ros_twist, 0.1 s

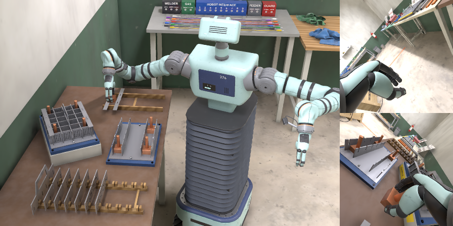R 364 -459 122, -3 6 -100, 95 30 -1, 32, tips 12 16 104, 18 61 105, 3 61 106. L 478 469 114, 9 1 -100, -96 -25 -9, 14, tips 12 -26 105, 17 -52 106, 4 -53 106. Base. Camera 1829 542 1105, -77 -36 -52, -42 91 0

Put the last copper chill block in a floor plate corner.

right_twist: {linear: {x: 0.137, y: 0.182, z: 0.002}, angular: {x: 0.03, y: 0.02, z: 0.12}}
right_gripper: {position: 0.017}
right_thumb: {thumb_x: 0.000, thumb_y: 0.000, thumb_z: 0.000}
right_index: {index_x: 0.000, index_y: 0.000, index_z: 0.000}
right_middle: {middle_x: 0.000, middle_y: 0.000, middle_z: 0.000}
left_twist: {linear: {x: 0.000, y: 0.000, z: 0.000}, angular: {x: 0.00, y: 0.00, z: 0.00}}
left_gripper: {position: 0.014}
left_thumb: {thumb_x: 0.000, thumb_y: 0.000, thumb_z: 0.000}
left_index: {index_x: 0.000, index_y: 0.000, index_z: 0.000}
left_middle: {middle_x: 0.000, middle_y: 0.000, middle_z: 0.000}
cmd_vel: {linear: {x: 0.000, y: 0.000}, angular: {z: 0.00}}
